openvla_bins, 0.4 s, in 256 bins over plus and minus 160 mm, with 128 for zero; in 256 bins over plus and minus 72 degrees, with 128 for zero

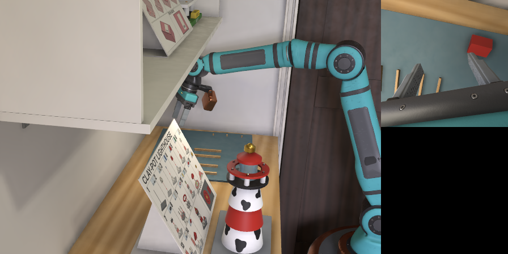R -48 -32 1862, -33 91 26, -30 -36 88, 80. Camera 1557, 3 -93 -37

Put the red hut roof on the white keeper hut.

108 135 178 126 150 145 186
